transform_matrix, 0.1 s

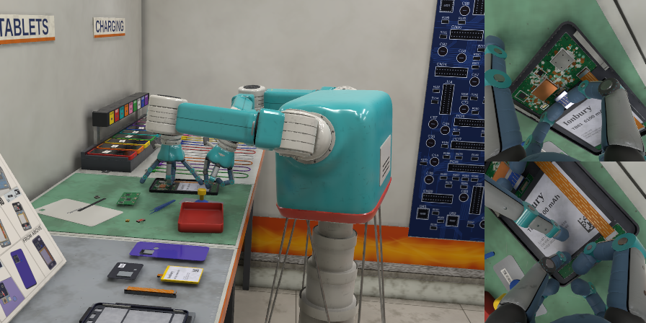R 381 40 820, 35 13 -93, -88 -31 -37, 5, tips 0 1 123, 19 0 91, 0 19 91, -19 0 91. L 497 62 813, -1 0 -100, 34 -94 0, 12, tips 0 13 110, 88 0 115, 0 -12 110, -91 0 113. Base. Camera -283 1464 1303, 35 -90 -25, -93 -38 4
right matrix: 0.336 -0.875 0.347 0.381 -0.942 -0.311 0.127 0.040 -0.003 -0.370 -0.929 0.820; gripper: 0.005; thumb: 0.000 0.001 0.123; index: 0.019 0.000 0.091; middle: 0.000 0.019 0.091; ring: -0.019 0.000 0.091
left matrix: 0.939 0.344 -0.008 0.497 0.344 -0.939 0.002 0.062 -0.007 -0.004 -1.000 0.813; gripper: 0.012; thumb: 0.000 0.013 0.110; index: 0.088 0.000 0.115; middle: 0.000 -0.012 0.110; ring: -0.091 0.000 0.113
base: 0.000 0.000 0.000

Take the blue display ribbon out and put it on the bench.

right matrix: 0.335 -0.882 0.332 0.381 -0.942 -0.315 0.115 0.038 0.003 -0.352 -0.936 0.806; gripper: 0.010; thumb: 0.000 -0.004 0.126; index: 0.019 0.000 0.092; middle: 0.000 0.020 0.091; ring: -0.019 0.000 0.092
left matrix: 0.939 0.344 -0.009 0.497 0.344 -0.939 0.002 0.062 -0.007 -0.005 -1.000 0.817; gripper: 0.000; thumb: 0.000 0.011 0.109; index: 0.083 0.000 0.118; middle: 0.000 -0.009 0.108; ring: -0.086 0.000 0.117
